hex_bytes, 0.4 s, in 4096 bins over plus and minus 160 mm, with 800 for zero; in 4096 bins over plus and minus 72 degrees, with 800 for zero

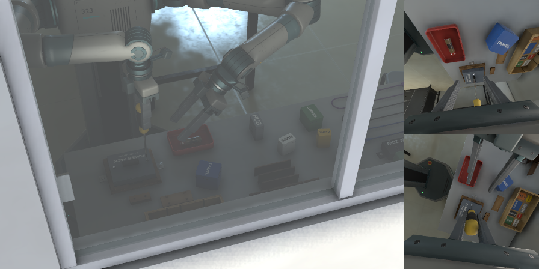R -179 1248 1318, -2 100 -2, 48 0 -87, 29. L -83 1310 1353, -64 75 -19, 29 0 -96, 70. Base. Camera 1446, -1 70 71, 100 1 0

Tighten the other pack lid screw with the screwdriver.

80B7FF8518048127FEFFF800800800800800800732800800800
